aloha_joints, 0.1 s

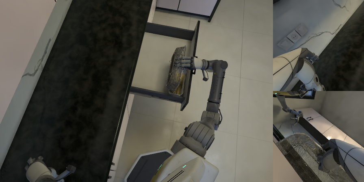R joints -11 30 69 87 133 -94 -82, 341 -624 846, 86 42 -29, 14 36 92, 0, tips 23 67 117, 25 78 136, 7 74 135, -12 69 132. L joints 90 74 -42 118 -93 101 -116, 482 197 1139, 0 0 -100, -100 0 0, 104, tips 9 10 133, 25 -112 135, 6 -113 135, -11 -113 131. Torso joints 603. Base. Camera 206 29 2004, 20 -30 -93, -83 -56 0
[1.574, 1.288, -0.729, 2.065, -1.617, 1.767, -2.025, 1.00, 0.009, 0.010, 0.133, 0.025, -0.112, 0.135, 0.006, -0.113, 0.135, -0.011, -0.113, 0.131, -0.190, 0.520, 1.209, 1.520, 2.327, -1.636, -1.435, 0.00, 0.023, 0.067, 0.117, 0.025, 0.078, 0.136, 0.007, 0.074, 0.135, -0.012, 0.069, 0.132, 0.603, 0.000, 0.000, 0.000]

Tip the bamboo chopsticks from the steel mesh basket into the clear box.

[1.573, 1.288, -0.729, 2.065, -1.618, 1.767, -2.025, 1.00, 0.009, 0.010, 0.133, 0.025, -0.112, 0.135, 0.006, -0.113, 0.135, -0.011, -0.113, 0.131, -0.163, 0.505, 1.267, 1.423, 2.424, -1.717, -1.478, 0.00, 0.027, 0.083, 0.102, 0.025, 0.063, 0.134, 0.007, 0.067, 0.133, -0.012, 0.066, 0.131, 0.603, 0.000, 0.000, 0.000]
